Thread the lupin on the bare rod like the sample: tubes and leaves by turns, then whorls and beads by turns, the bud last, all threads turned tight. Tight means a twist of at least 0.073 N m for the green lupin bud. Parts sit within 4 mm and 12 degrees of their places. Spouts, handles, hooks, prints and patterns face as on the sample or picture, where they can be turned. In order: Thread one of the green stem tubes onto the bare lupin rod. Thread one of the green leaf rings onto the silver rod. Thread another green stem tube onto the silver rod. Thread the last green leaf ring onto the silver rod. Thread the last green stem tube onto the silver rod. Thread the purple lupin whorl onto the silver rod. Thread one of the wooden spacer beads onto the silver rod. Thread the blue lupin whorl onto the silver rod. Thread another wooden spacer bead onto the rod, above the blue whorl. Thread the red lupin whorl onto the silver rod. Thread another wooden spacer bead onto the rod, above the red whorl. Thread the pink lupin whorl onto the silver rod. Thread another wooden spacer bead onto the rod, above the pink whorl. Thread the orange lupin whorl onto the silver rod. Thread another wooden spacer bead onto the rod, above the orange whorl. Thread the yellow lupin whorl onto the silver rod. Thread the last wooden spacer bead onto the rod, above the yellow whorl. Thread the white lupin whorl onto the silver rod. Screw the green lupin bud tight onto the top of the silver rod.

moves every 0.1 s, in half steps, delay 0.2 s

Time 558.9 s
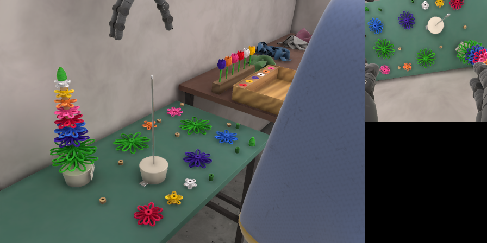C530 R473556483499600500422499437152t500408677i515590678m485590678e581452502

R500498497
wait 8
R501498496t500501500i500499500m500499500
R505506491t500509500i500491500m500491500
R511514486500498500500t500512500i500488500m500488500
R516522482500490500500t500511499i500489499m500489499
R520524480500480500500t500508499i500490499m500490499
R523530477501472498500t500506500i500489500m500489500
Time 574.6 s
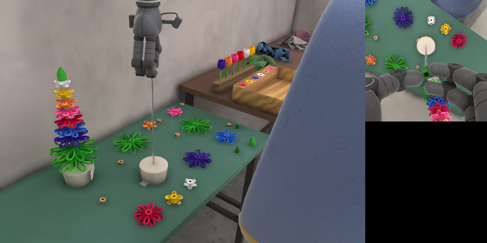C530 R479580454500600500481500402004t500484659i515513660m485508659e570461506

R501536498498500509500
R501546498498500519500
R504554501496500528500i500494497
R506556499494500534500t500503499e554564567
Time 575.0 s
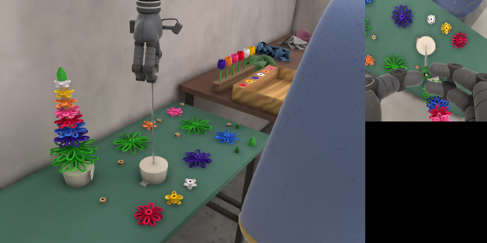C530 R479585454497600499481499402004t500484659i515513660m485508659e570463508

R504560498493500535500m500499500e557570567
R504564498494500534500t500503499i500492496e548576562
R504574498497500520500t500504498e519576550
R502584497t500505498m500498499e489570534
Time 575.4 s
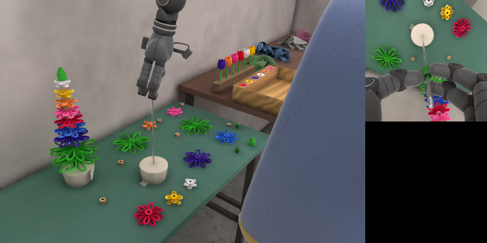C530 R479598455475597496482491402004t500484659i515514660m485508659e579476521

R500590497i500492496e475570526
R500592497e473568522
R501590498i500491496e474570520
R502590497e475572519
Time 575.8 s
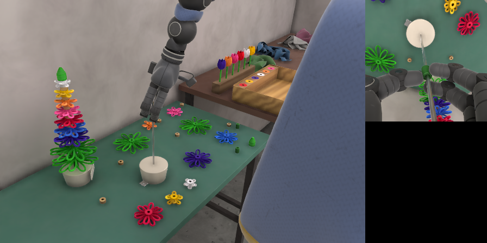C530 R479616455467594494483488402003t500485659i515514660m485507658e577490528

R502590497e477572517
R502590497e478574516
R502582497e482570514
R501572498e486564512
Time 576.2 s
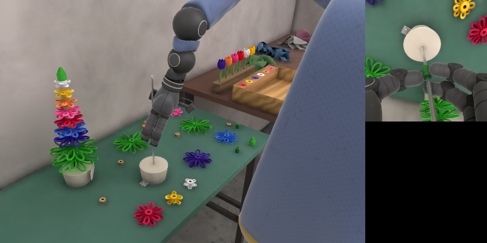C530 R479636455467594494483488402002t500485659i515513661m485506658e571505531

R501552498e493548510
R502530497e498528506
R502514497e502514504
hold
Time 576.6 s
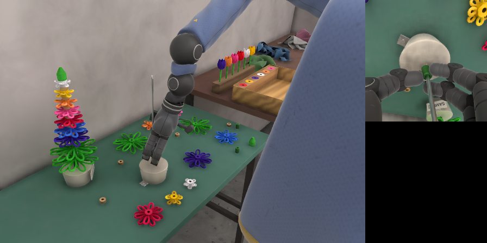C530 R479652455467594494483488402002t500485659i515513661m485506658e567518533

hold
hold
R500496497t500502499i500495497
R500492497t500500501i500499500
R500488497t500498500i500502500m500502500
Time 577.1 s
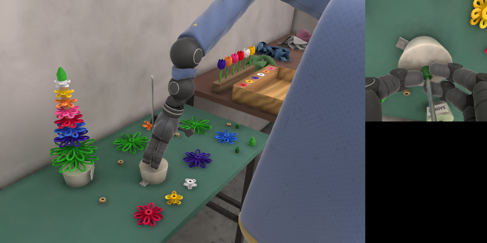C530 R479654455467594494483488402002t500485659i515514661m485506658e566519533

R500486497t500497500i500503500m500503500
R500486497t500496499i500505500m500505500
R498486499t500493500i500508500m500511501
Rt500493499i500508499m500513501
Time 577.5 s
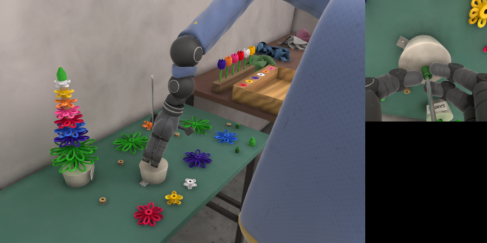C530 R479652455467594494483488402005t500483659i515515661m485508658e567518533

Ri500505499m500511502
hold
Rt500499500m500503501
R502498497t500501501i500499500m500500501
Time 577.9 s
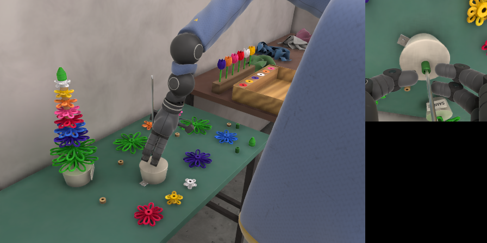C530 R479650455467594494483488402023t500476659i515523660m485520659e567517533

R511494496t500501500
R522490494
R540484493t500501500
R557478498e549484515
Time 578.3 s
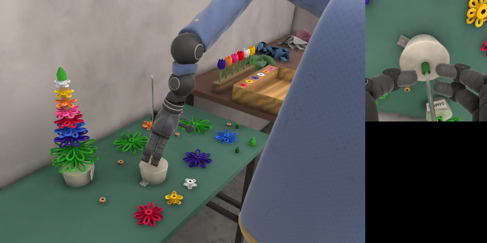C530 R480650455467594494483488402024t500476659i515523660m485522660e568516533

R563478523e576484523
R558484552500502500500e598492530
R540492576e604500529
R515500592501504496500e584500522
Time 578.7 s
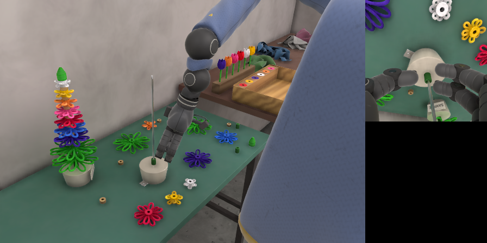C530 R491646457466594494483488402023t500477659i515522660m485522660e578513536

R485508595501506488500e532500507
R461512586502504484500e484498495
R440516575505504481500e447494487
R427516565505506481500e420498479
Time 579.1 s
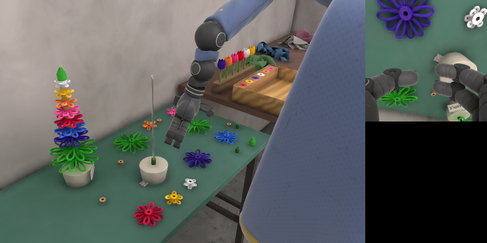C530 R495647476469595495480488403023t500477659i515522660m485522660e593513540

R419518556505506481500e407502474
R412518548503504482500e399506468
R408520540503504482500e389516460
R411518537503504482500e390520456
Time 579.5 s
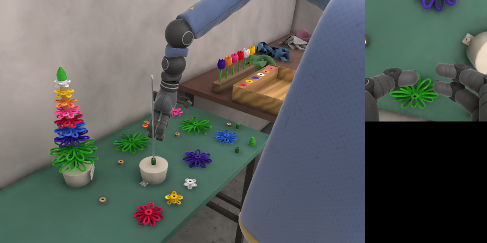C530 R480651491483599497475493403023t500477659i515522660m485522660e578512536

R418518531504504485500e399522455
R430516525504504488500e413522458
R451510515503502492500e440516469
R471506508502502497500
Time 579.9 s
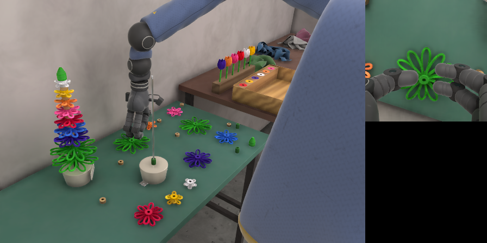C530 R461656500496600499472498404023t500477659i515522660m485522660e555515527

R488502503
hold
hold
hold
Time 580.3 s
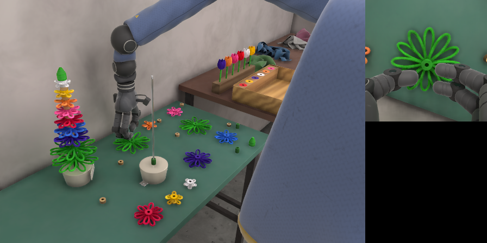C530 R454658503500600500470500405023t500477659i515522660m485522660e546517522

R501508498
R501520498
R501526498
R500526500
